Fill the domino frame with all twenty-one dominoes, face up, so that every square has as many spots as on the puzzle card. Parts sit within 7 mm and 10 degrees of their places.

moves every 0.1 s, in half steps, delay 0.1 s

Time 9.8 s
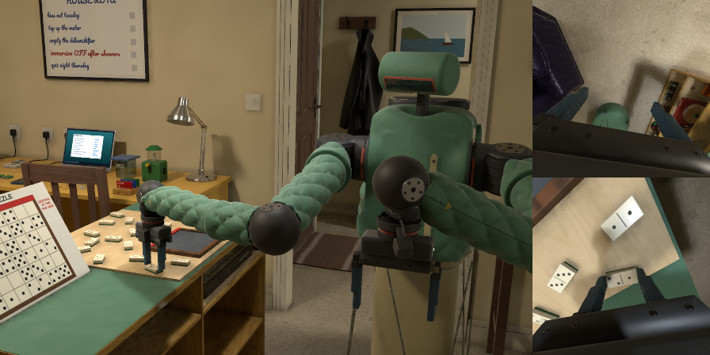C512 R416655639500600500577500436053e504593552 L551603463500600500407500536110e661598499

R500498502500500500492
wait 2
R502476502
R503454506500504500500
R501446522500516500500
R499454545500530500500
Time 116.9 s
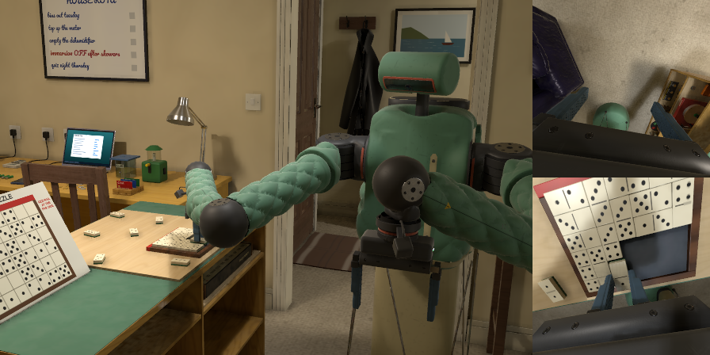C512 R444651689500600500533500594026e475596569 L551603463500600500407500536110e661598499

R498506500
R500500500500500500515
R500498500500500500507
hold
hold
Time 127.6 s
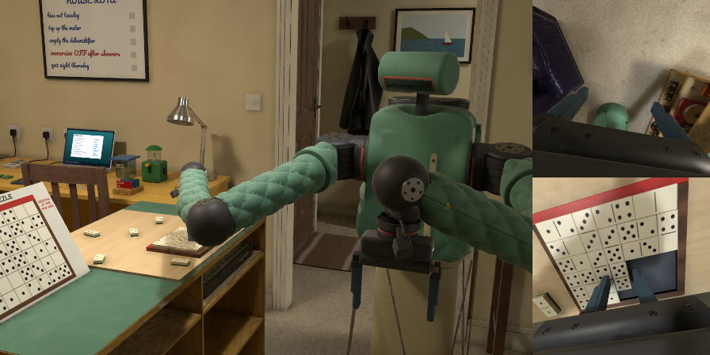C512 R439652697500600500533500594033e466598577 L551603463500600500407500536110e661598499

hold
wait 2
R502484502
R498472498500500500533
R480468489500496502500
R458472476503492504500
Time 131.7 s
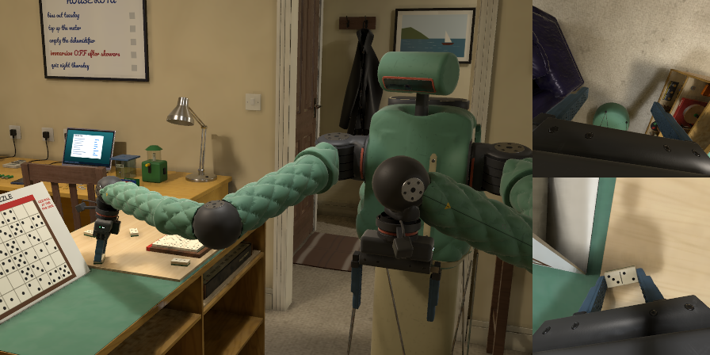C512 R370655658480598498491500600053e471597572 L551603463500600500407500536110e661598499

R523448515500490502500
R545456527500482500500
R572470545500468498500
R596484560500458498500e502520502
R610492570500452500500
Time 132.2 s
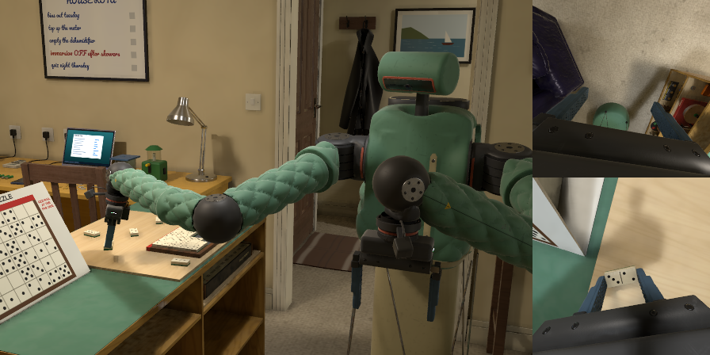C512 R382644665480598494472500596053e471595572 L551603463500600500407500536110e661598499

R615496573500448500500
R617498575500448498500e484516517
R617498575500448498500e471468521
R619498576500446498500e463434520
R621498576502446498500e458426529
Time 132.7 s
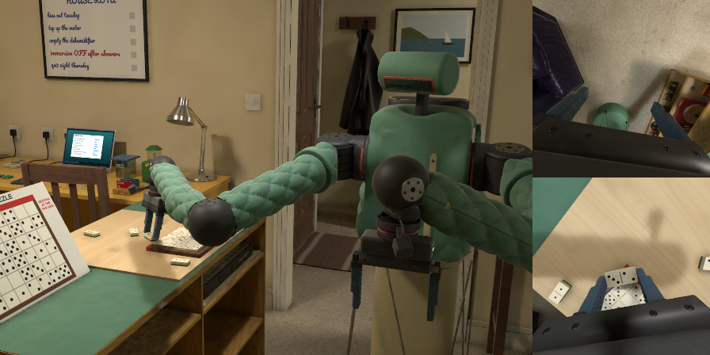C512 R412644685484598485431499572053e463590578 L551603463500600500407500536110e661598499

R615500573502450498500e457448537
R610504570500452498500
R588508555500460498500
R563510541500472498500
R536512523500484498500
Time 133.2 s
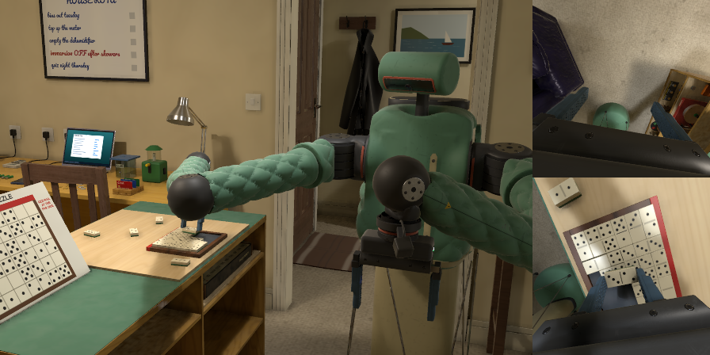C512 R439646702492598481407500537053e451587590 L551603463500600500407500536110e661598499

R516510510500494500500
R507506503
R502502502
hold
R502498502
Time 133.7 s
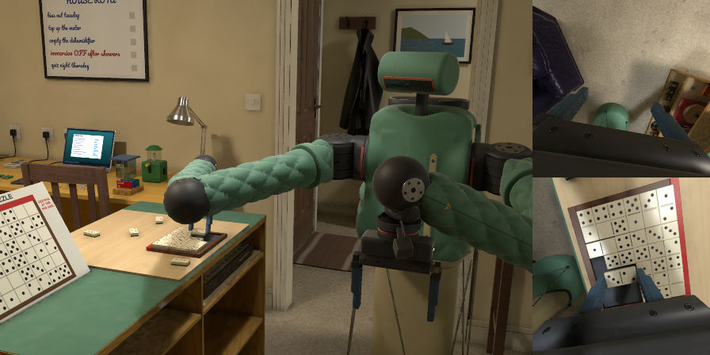C512 R442648704493598480406500533053e450588592 L551603463500600500407500536110e661598499

hold
hold
R502504502
R502510502
R498512502
R496508499
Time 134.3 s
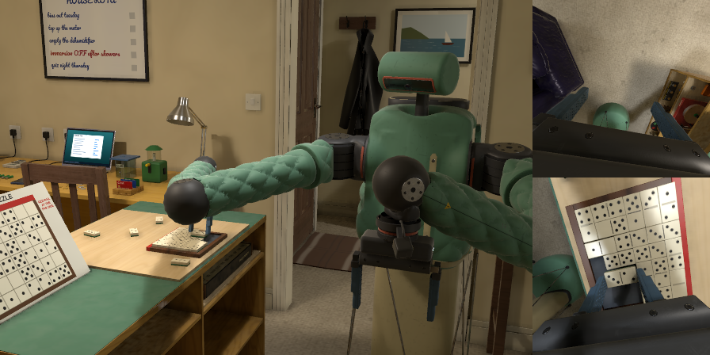C512 R442650704493598480406500533053e450589592 L551603463500600500407500536110e661598499

R498504498
R500500498500500500515
R500498500500500500507
hold
hold
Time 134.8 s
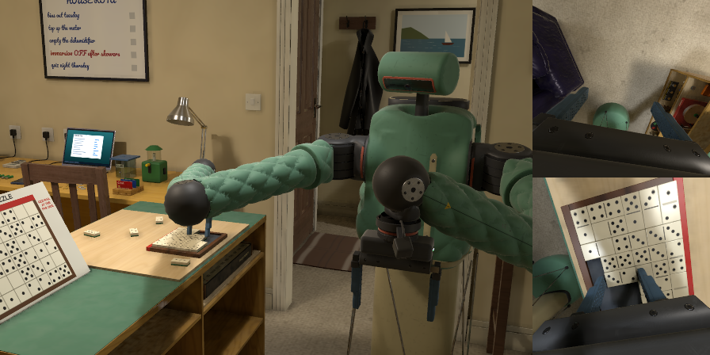C512 R441652703493598480406500533060e451590591 L551603463500600500407500536110e661598499

hold
hold
R502484502
R498472502500502500506
R479470509502510500500
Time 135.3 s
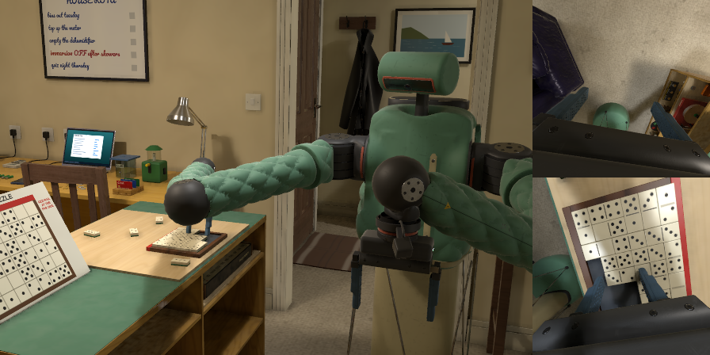C512 R440649703493598480406500534060e450588591 L551603463501600500407500536110e661598499

R454472517504520499500
R421482529508536497500
R397490538511548494500
R379496543513554490500
R373498544513556490500
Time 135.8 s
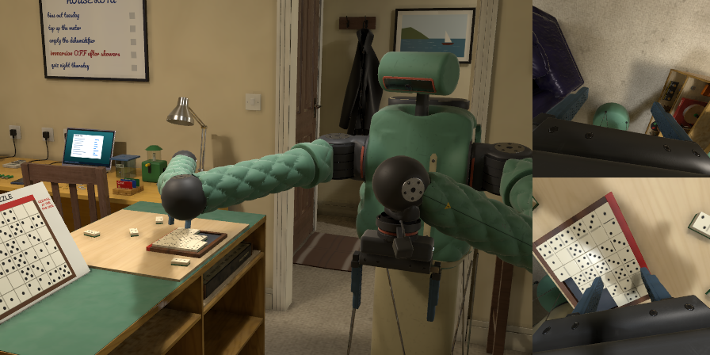C512 R417646711493599491423501564066e447587596 L551603463500600500407500536110e661598499

R369502545513558490500e477520536
R375504544511556490500e473522545
R387510540507552493500
R408514533504542497500
R441514521502528500500
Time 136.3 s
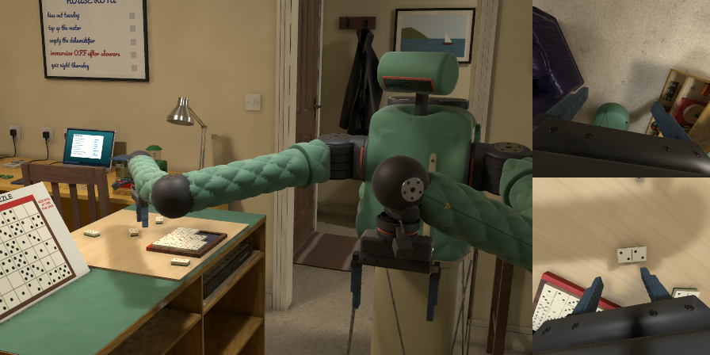C512 R385648721501600500462500593066e438589609 L551603463501600500407500536110e661598499

R471510511500514502500
R491506506
R500504502
hold
R502498502
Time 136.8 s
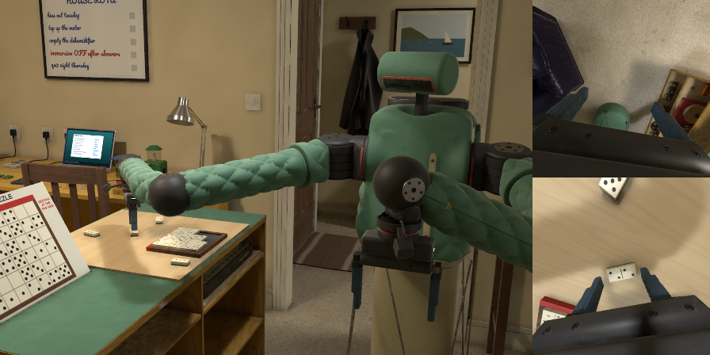C512 R381651723500600500468500595066e437590611 L551603463500600500407500536110e661598499

hold
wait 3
R502496500
hold
R502496500
hold
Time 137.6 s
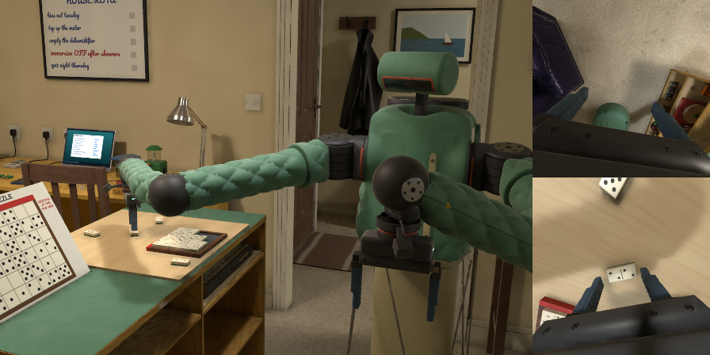C512 R381651723500600500468500595066e437589611 L551603463500600500407500536110e661598499

hold
hold
R502506502
R502516502
R502516502
R502512502
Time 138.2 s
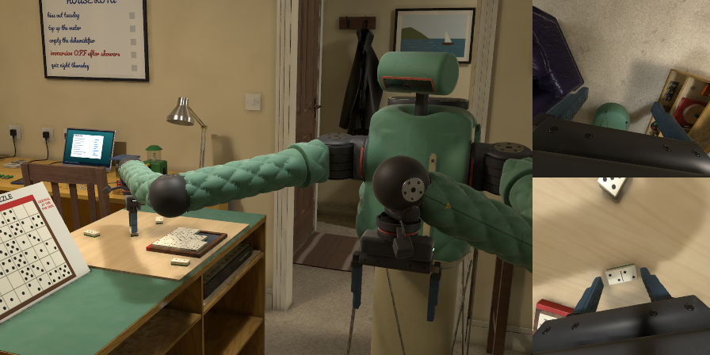C512 R381654723500600500468500595066e437591612 L551603463500600500407500536110e661598499

hold
hold
R502496500500500500481
hold
R502496502
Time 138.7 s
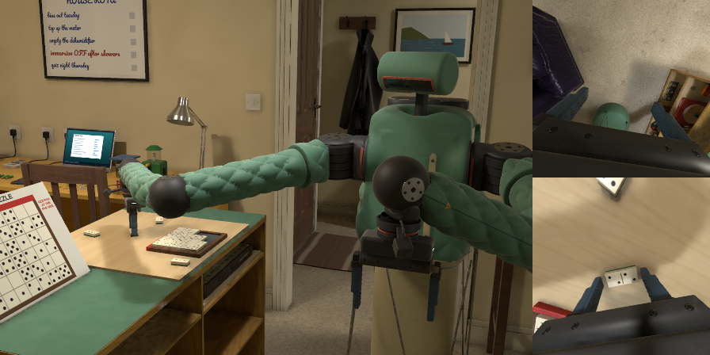C512 R381655723500600500468500595056e437591612 L551603463500600500407500536110e661598499

hold
hold
hold
R504474499500502500492
R508454499
R525450492500506500500
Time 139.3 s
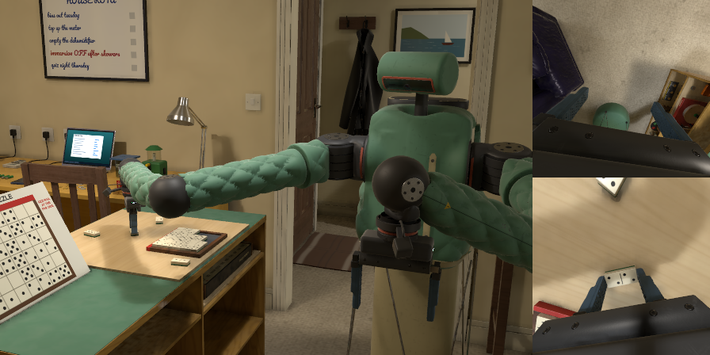C512 R382652722500600500469500595053e437589611 L551603463501600500407500536110e661598499

R550456484500512500500e522496460
R582470471500522500500e535502442
R609484459500530500500e549500424
R624492454500534500500e556498418
R636496450498536498500e559502422
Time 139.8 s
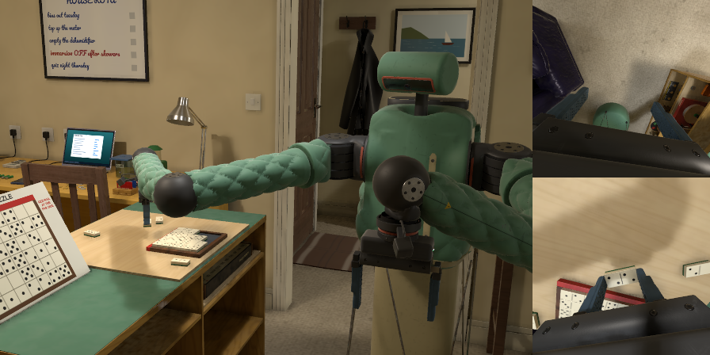C512 R401644715499600501487499599053e446587596 L551603463500600500407500536110e661598499

R638498450498538498500
R634500453500538498500
R630500453500536498500
R624504454500534498500
R600508464500526498500
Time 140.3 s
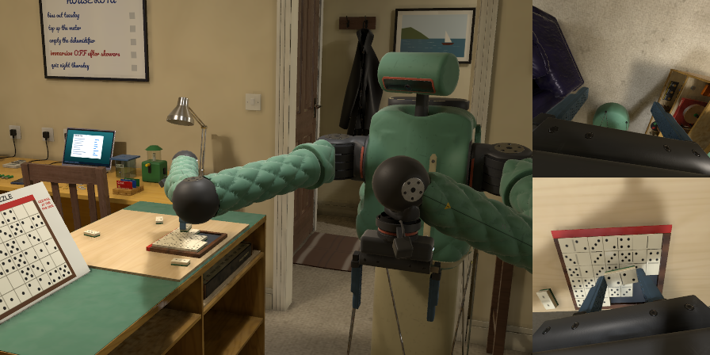C512 R437644702499600500521500598053e461585579 L551603463500600500407500536110e661598499

R573512476500520498500
R539512490
R516510498500504498500
R506508499
hold
